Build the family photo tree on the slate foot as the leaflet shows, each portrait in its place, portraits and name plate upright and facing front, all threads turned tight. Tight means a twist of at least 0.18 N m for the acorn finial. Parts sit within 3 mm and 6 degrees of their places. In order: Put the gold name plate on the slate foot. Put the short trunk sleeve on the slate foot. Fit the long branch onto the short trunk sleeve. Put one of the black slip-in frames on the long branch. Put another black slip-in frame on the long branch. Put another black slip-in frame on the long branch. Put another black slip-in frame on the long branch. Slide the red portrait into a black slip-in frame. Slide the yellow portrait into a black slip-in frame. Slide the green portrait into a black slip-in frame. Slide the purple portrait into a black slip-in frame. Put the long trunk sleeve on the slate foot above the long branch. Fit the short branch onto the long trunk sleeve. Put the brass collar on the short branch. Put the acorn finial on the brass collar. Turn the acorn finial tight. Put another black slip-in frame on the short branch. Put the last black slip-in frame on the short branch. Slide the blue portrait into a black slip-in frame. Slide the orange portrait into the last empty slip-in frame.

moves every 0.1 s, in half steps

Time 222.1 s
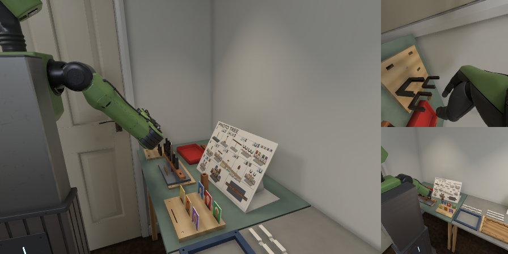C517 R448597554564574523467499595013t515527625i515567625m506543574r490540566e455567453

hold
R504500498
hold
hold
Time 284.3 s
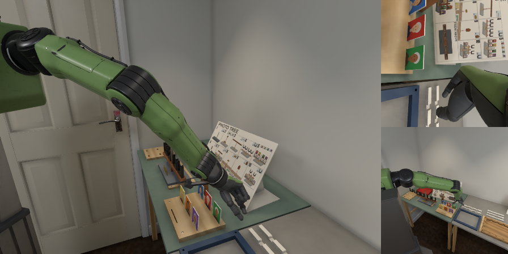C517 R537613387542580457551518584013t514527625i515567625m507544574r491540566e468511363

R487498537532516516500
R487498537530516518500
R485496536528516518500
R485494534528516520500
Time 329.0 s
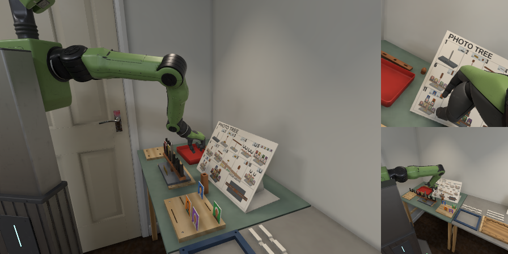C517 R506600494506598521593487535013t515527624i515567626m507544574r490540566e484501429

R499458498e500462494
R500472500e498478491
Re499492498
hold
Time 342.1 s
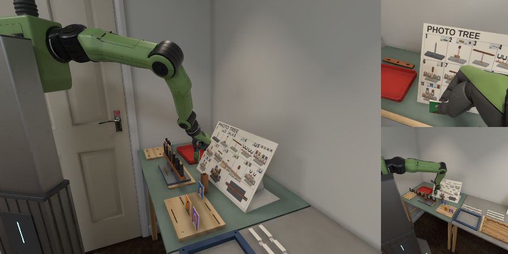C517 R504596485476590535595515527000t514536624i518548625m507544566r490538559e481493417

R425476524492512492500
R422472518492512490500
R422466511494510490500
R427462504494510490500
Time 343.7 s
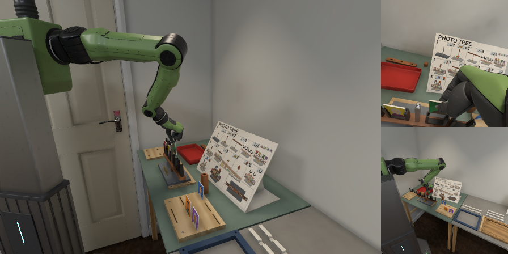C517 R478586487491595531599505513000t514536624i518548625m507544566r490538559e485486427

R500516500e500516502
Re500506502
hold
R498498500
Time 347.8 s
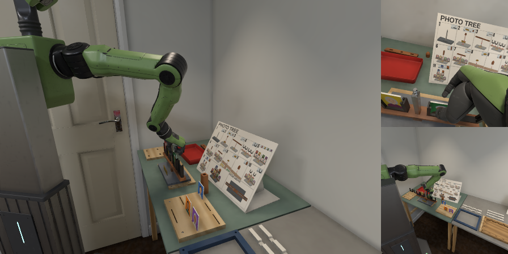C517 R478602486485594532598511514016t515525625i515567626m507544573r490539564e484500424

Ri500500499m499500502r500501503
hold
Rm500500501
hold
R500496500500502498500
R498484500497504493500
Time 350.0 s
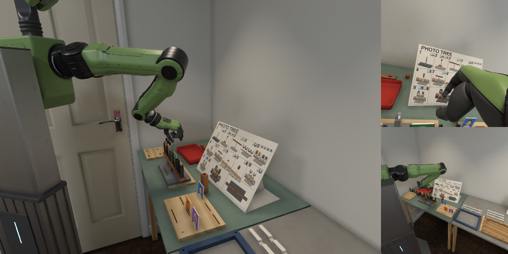C517 R481581477520594528598481495014t515526625i515567625m506543574r490540566e485497419

B495500434
B495500432
R498500502 B496500435
B497500444
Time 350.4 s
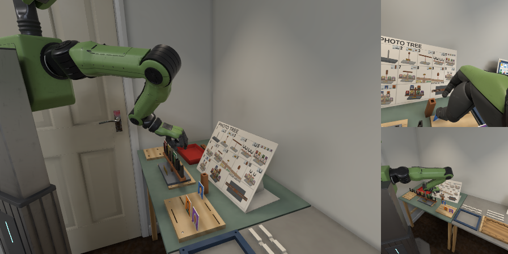C517 R487581449525594524595481476014t515526625i515567625m506543574r490540566e479497393

B497500458
R500500502 B498500474
hold
R501500504
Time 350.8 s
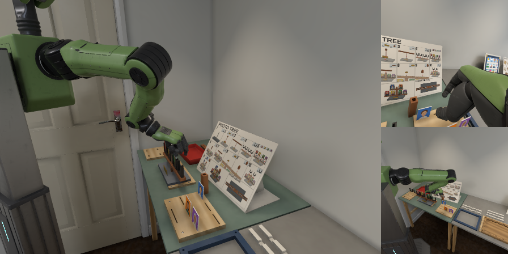C517 R487581437527594522593481467014t515526625i515567625m506543574r490540566e474497381

hold
hold
hold
hold
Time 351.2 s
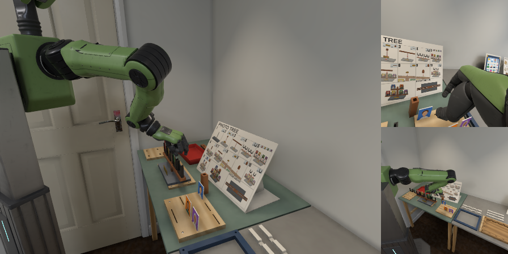C517 R487581438527594522593481468014t515526625i515567625m506543574r490540566e474498381

E509500
E524500
E536500
E533500
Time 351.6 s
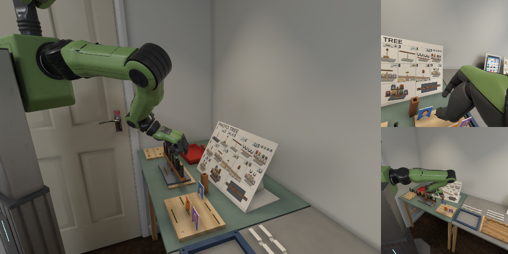C517 R487581438527594522593481468014t515526625i515567625m506543574r490540566e474498381

hold
hold
hold
hold
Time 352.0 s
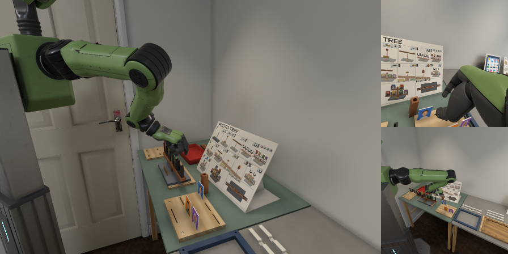C517 R487581438527594522593481468014t515526625i515567625m506543574r490540566e474498381

hold
hold
R512518502502498504500
R526538504504494508500
R540554504506490512500
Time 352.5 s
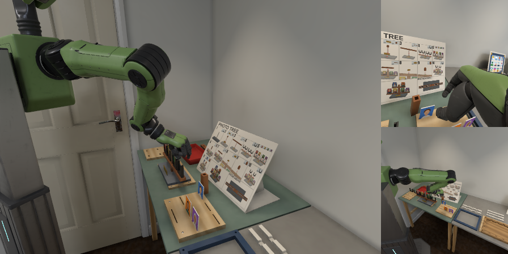C517 R490585438524594524594484469014t515526625i515567625m506543574r490540566e474498381

R550564503506488516500e486516482
R552564499506486516500e478528470
R550560492508486514500e476528472
R550554487510484514500e480524478
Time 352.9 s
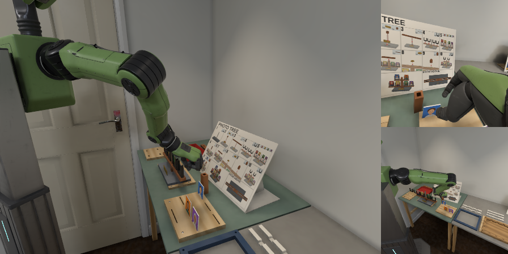C517 R501600437509595531598498480014t515526625i515567625m506543574r490540566e470502376

R548550482510484514500e480524478
R546544478512484512500
R542538472512484512500
R536532466512484510500
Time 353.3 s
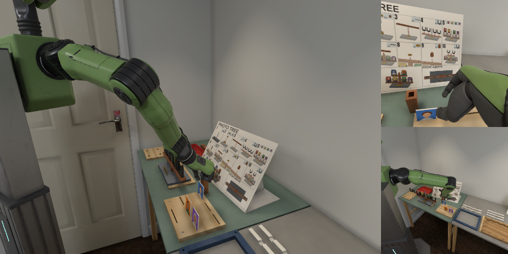C517 R511608432495592539599508492014t515526625i515567625m506543574r490540566e467507373

R530528460512484508500
R526524456514484508500
R522520452516484508500
R517514450516484506500
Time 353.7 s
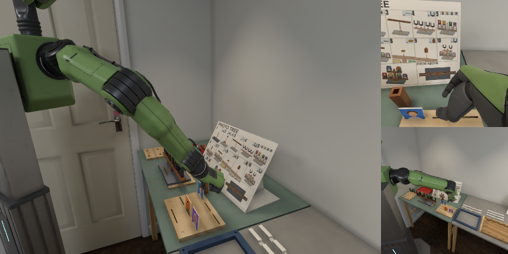C517 R516613423484587547599515505014t515526625i515567625m506543574r490540566e462512369

R509510446516484506500
R503506442516482504500
R497500440516482504500
R489496438518484504500
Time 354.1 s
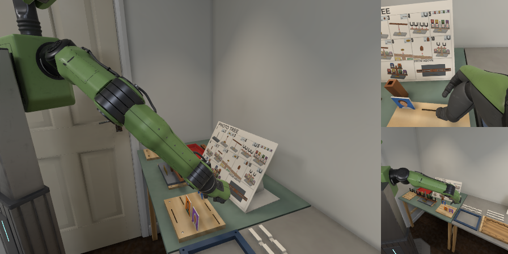C517 R516614412476581553597517518014t515526625i515567625m506543574r490540566e458517367

R483492436518484502500
R475488434518484502500
R469484436518484500500
R467484444518486500500
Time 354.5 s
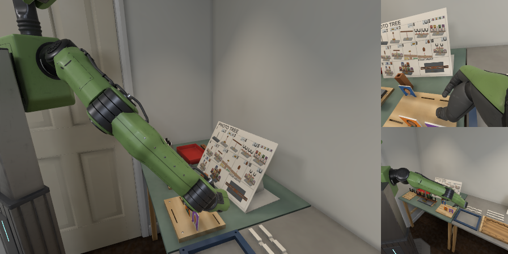C517 R510611397468572561593514533014t515526625i515567625m506543574r490540566e454522366

R468484454514488500500
R474486466510492500500
R480490478508494500500
R490494490
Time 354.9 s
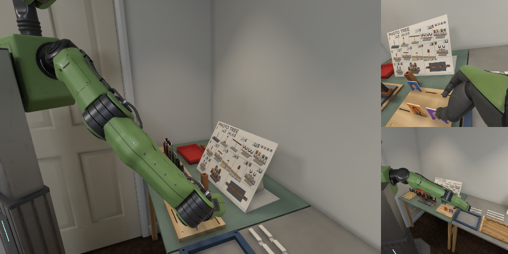C517 R505608390464568564591511539014t515526625i515567625m506543574r490540566e451526365

hold
hold
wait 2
R494512508500502498500
R490528516498504498500
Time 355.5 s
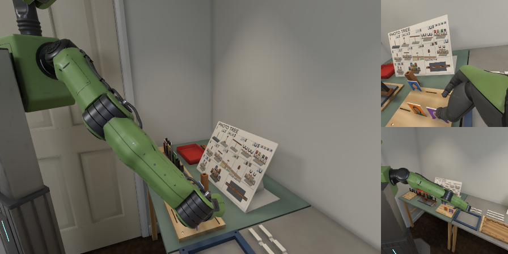C517 R505609391465568564592511539014t515526625i515567625m506543574r490540566e451526365

R486538524496506496500
R486540526494504494500
R486538526494504494500
R488532522494504496500
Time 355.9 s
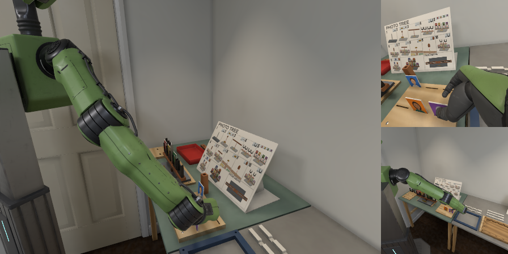C517 R502617396469571563593509535014t515526625i515567625m506543574r490540566e447529365

R492522516494502496500
R496514510
hold
hold
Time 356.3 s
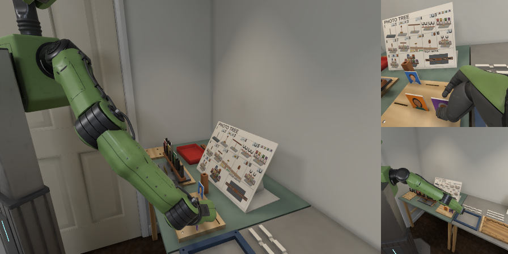C517 R501621398471573562594508534014t515526625i515567625m506543574r490540566e446530365

R500500500
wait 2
Rt500506500i500495500
hold
Rt500506500i500495500
Rt500505500i500494500
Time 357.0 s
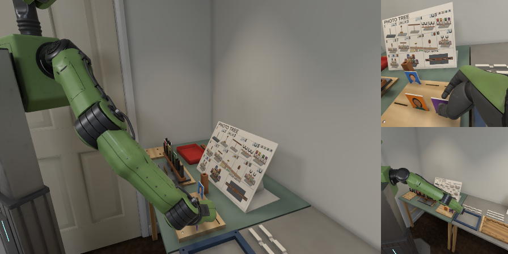C517 R501621398471573561594508534006t515532625i515562626m506543574r490540566e446530365

Rt500505500
Rt500505500i501494500
Rt500505500i501494500
Rt500505500i501494500
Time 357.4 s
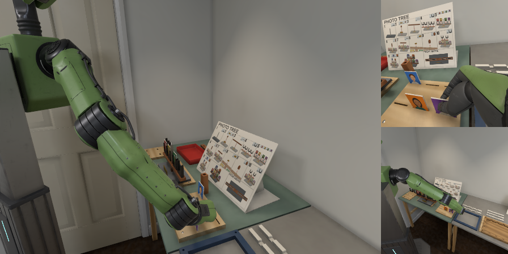C517 R501621398471573561594508534000t515538625i516555626m506543574r490540566e446530365

Rt500504500
Rt501505498i501494498
Rt501509496i502491496m500500497r500500498
Rt501512495i502488495r500500497
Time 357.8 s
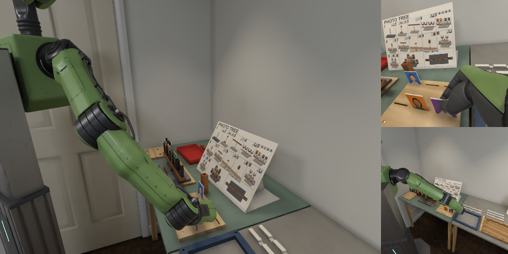C517 R501621398471574561594508534000t515539625i517553626m506543573r490540566e446530365

Rm500500497r500500497
Ri501489496
Rr500499498
hold
Rr500499498
Rr500499498
hold
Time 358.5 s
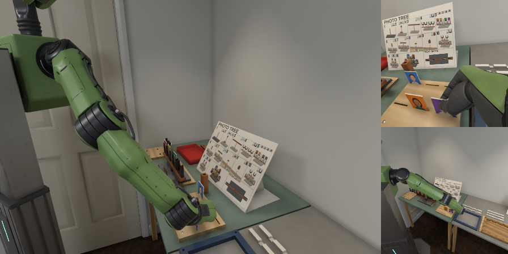C517 R501621398471573562594508534000t515540624i516553626m507543570r490538560e446530365

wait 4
R500496500
R500482500e500482500
R500464500e500464500
R498454502e500454500
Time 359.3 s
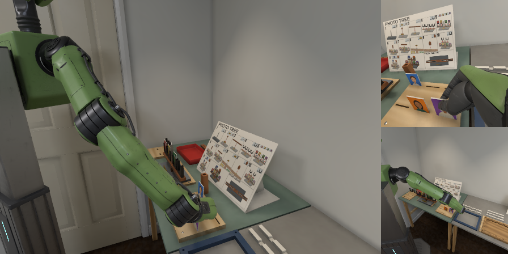C517 R501617398471573562594508534000t515540624i516553626m507543570r490538560e446527365

R496454502e500454500
R498464500e498462500
R498480500500502500500e498478500
hold
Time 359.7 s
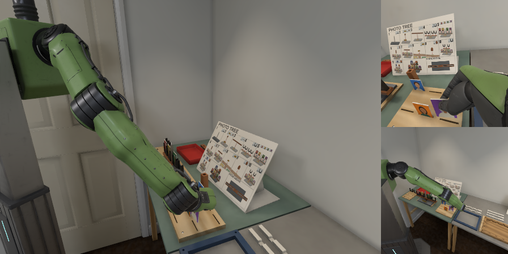C517 R501610398471574561594508534000t515540624i516553626m507543570r490538560e446519364

R500500500500500500500
R502500500
hold
hold
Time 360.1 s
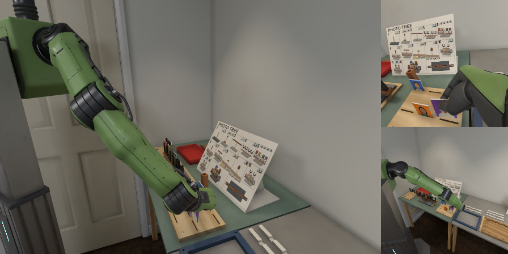C517 R501610398472574561594508533000t515540624i516553626m507543570r490538560e446519365

R510494514498498498500
R526486532496494494500
R539476556492490490500
R549466576488486488500
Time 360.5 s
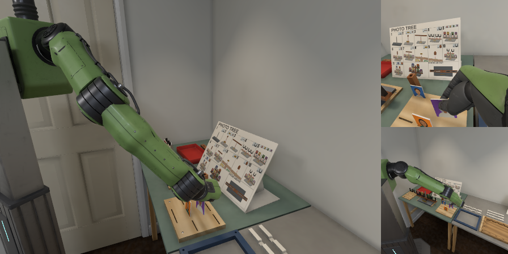C517 R507606407473578557592505538000t515540624i516553626m507543570r490538560e450516365

R549460588486484484500
R543458590486486484500
R533454594486486482500
R525452596486484482500
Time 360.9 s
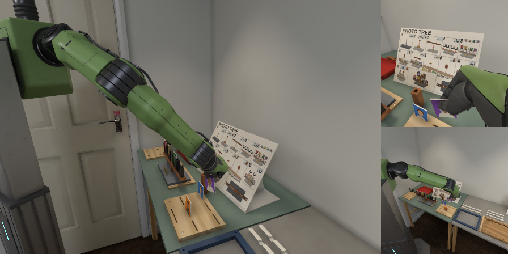C517 R515597426477586545588498548000t515540624i516553626m507543570r490538560e460507369

R515450598488484482500
R507450598488484482500
R499450594486484482500
R489454586486484482500
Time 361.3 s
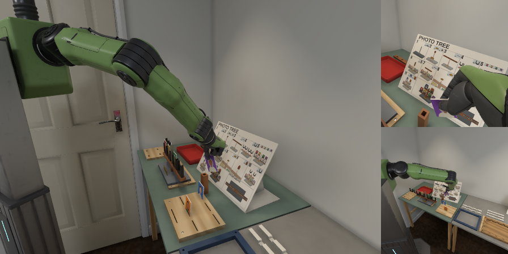C517 R517587446484593534580493559000t515540624i516553626m507543570r490538560e468496375

R483462572490486484500
R483468556492488488500
R490480534
R496492514500498498500
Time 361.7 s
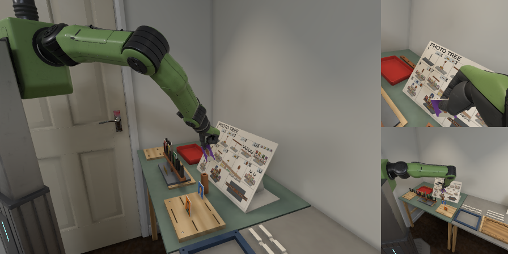C517 R514582456489595528576490565000t515540624i516553626m507543570r490538560e473489380

hold
hold
hold
R498504500
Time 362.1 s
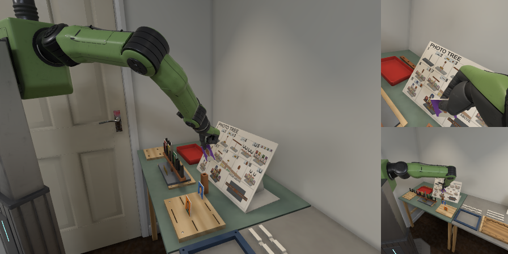C517 R514582456489595529576489565000t515540624i516553626m507543570r490538560e473489380

R498516500e500516500
R500528500e502526502
R500526500e502524502
R502514500e502512502
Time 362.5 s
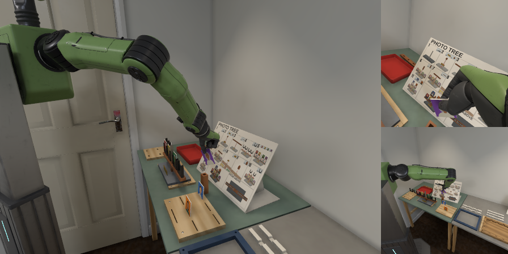C517 R514586455489595529576490565000t515540624i516553626m507543570r490538560e473494380

R500502500
hold
hold
hold
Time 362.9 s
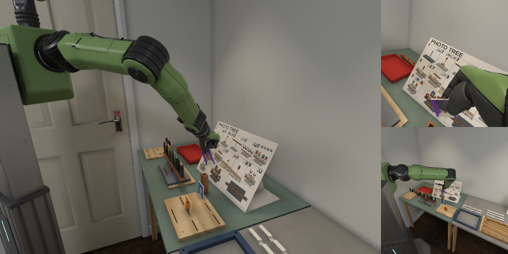C517 R514586455489595529576489565000t515540624i516553626m507543570r490538560e473494380

B500500498
B500500490
B500500477
B500500470
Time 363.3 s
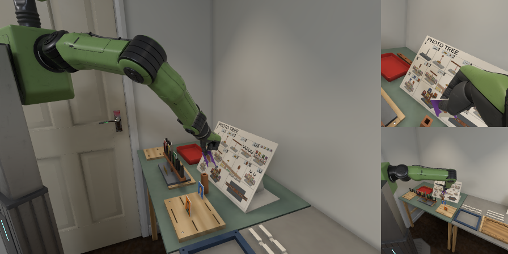C517 R515587451489595529577490562000t515540624i516553626m507543570r490538560e471494377

B500500477
hold
hold
R500500504498500500500
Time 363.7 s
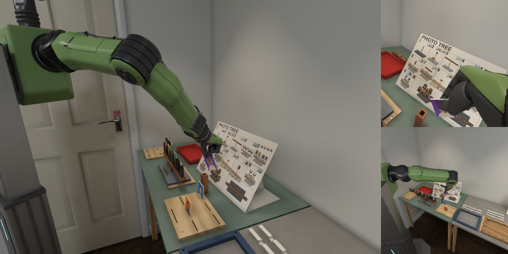C517 R515587444491595530580489559000t515540624i516553626m507543570r490538560e469494372

hold
hold
hold
R487500509504504504500
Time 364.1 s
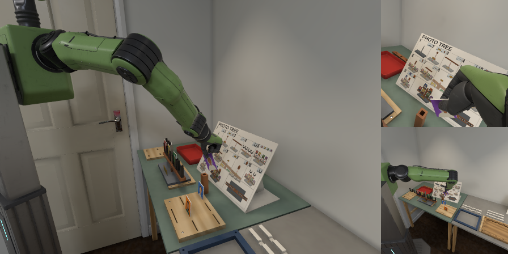C517 R515587444490595529580490559000t515540624i516553626m507543570r490538560e469494372

R471502522508510508500
R454500535513516511500
R444498539515520513500
R440492542517522515500
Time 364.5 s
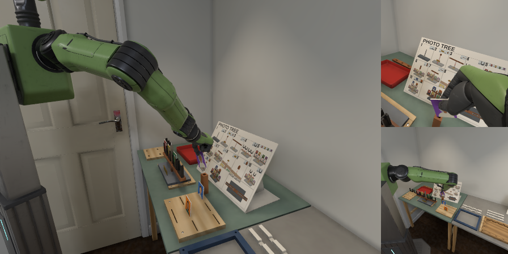C517 R505586452487591540588492548000t515540624i516553626m507543570r490538560e467498370

R440490542517522515500
R442484542517520515500
R442480542517520515500
R446478537517520515500
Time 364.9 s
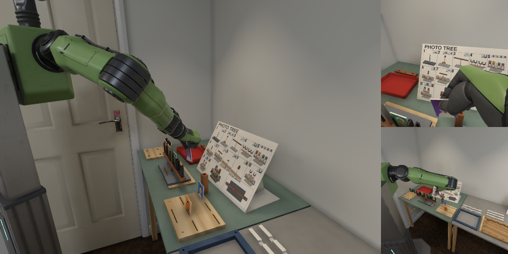C517 R493582461484583553595497533000t515540624i516553626m507543570r490538560e463504367

R450478533515518515500
R460478526513514511500
R469482520510510507500
R485490509506504506500
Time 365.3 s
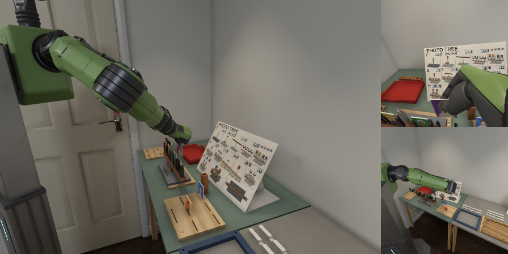C517 R485578467484577561597502523000t515540624i516553626m507543570r490538560e459509365

R494498502
R500500500500500500500
hold
hold
hold
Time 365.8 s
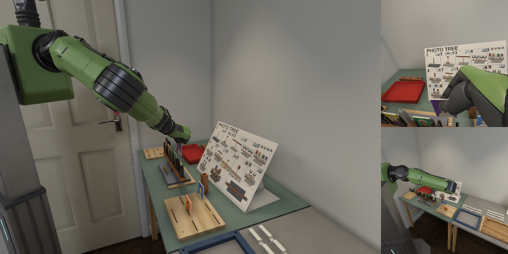C517 R485578467483577562597503523000t515540624i516553626m507543570r490538560e459509365

R500510500e498512500
R500526500e498528500
R500538500e498540500
R500540502e502540500
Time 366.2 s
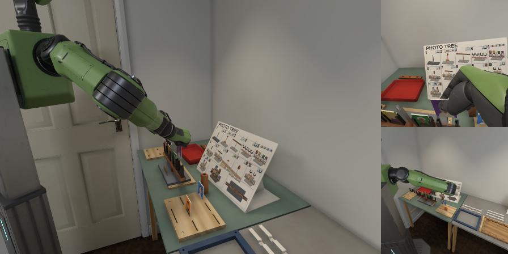C517 R484583466483577562597503523000t515540624i516553626m507543570r490538560e459514365

R500530502e502530502
R500514502e502514502
hold
hold
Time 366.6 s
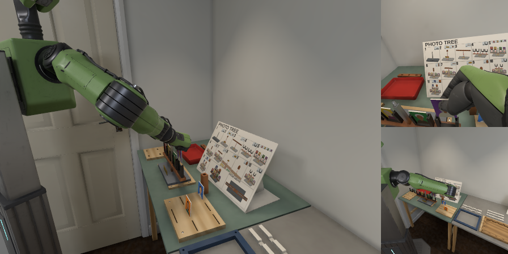C517 R485587467483577562597503523000t515540624i516553626m507543570r490538560e459518365

hold
hold
R498506498502502500500
R498512498504504500500
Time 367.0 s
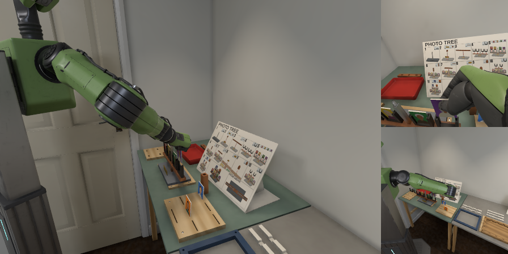C517 R484587467483577562597503523000t515540624i516553626m507543570r490538560e458519365

R498510500
R498504500502502498500
R498504502
R500506502502500498500
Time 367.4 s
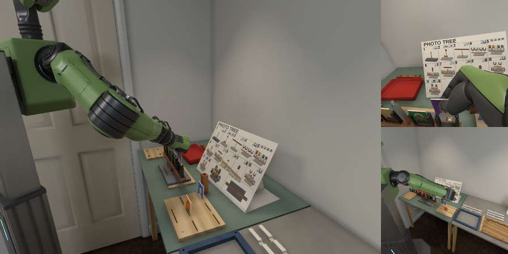C517 R484589467485576563598502521000t514540624i516553626m507543570r490538560e455524364

R500510500
R498512498502500498500
R498510498
hold
